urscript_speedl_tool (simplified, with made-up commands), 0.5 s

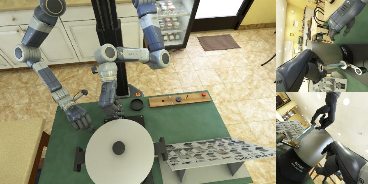R -219 622 242, 48 61 -63, 53 -77 -34, 30, tips 15 15 124, 15 78 125, 7 44 74, -10 40 66, -21 39 59. L -89 530 281, 50 82 -28, 48 0 88, 9, tips 16 -30 124, 15 -64 125, 7 -43 72, -10 -41 63, -21 -39 58. Base. Camera 807, -1 81 59, 100 2 0

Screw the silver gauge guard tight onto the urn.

right: speedl(in_tool([0.000, 0.000, 0.000, 0.00, 0.00, 0.00]), a=5)
right: rq_move(175)
right: set_thumb([0.000, 0.000, 0.000])
right: set_index([0.000, 0.000, 0.000])
right: set_middle([0.000, 0.000, 0.000])
right: set_ring([0.000, 0.000, 0.000])
right: set_little([0.000, 0.000, 0.000])
left: speedl(in_tool([-0.001, 0.004, 0.002, 0.79, 0.00, 1.12]), a=5)
left: rq_move(255)
left: set_thumb([0.002, -0.004, -0.001])
left: set_index([0.001, 0.002, -0.001])
left: set_middle([0.000, 0.000, -0.008])
left: set_ring([0.000, 0.000, -0.007])
left: set_little([-0.001, -0.001, -0.005])
set_base([0.000, 0.000, 0.000])
